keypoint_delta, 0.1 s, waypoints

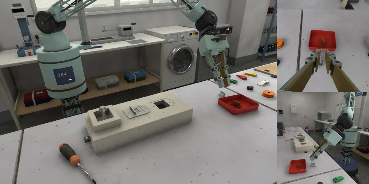R 395 384 825, 13 76 -63, -98 0 -20, 18. Camera 461, -2 45 89, 100 5 0

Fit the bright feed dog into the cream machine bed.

R499507500500500501500500501
